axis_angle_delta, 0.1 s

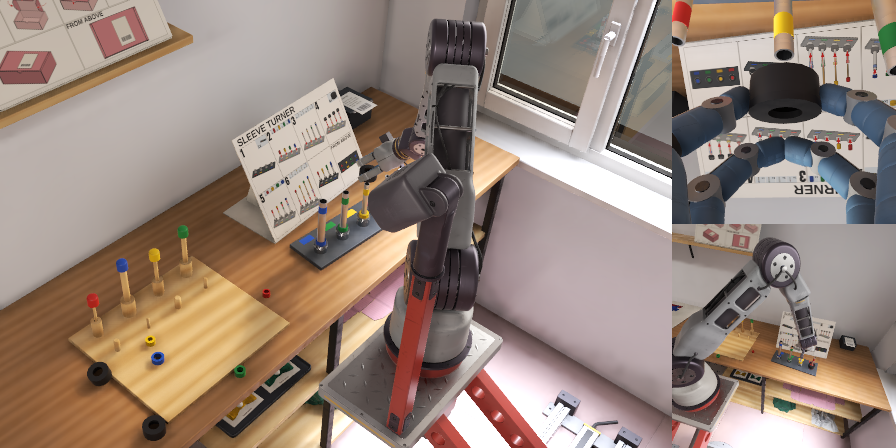R 712 -408 202, 67 -6 -74, 9 100 0, 39, tips 18 -27 146, 18 28 146, -18 5 140, -18 -5 140. Base. Camera -217 962 1425, 45 -61 -65, -77 -64 6

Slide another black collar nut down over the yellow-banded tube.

position: 0.0 0.0 -0.6; gripper: 2.4; thumb: 0.0 3.2 -1.4; index: 0.0 -4.5 -2.2; middle: 0.0 -1.9 -1.1; ring: 0.0 1.9 -1.1
base: 0.0 0.0 0.0
